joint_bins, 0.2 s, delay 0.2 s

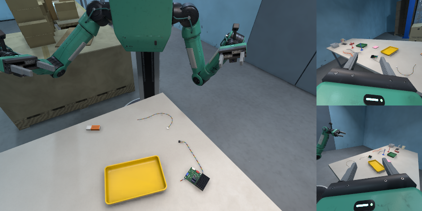R joints 33 41 1 97 -64 76 -67, 614 -305 302, 30 95 -10, 91 -25 32, 79. L joints 3 17 43 140 -113 75 -39, 470 400 268, 95 -31 -9, -32 -89 -33, 68. Torso joints 587. Camera 1131 130 617, -74 -3 -67, -4 100 0

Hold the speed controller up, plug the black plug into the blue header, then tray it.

142 131 103 141 105 122 166 183 133 137 106 123 103 130 121 158 128
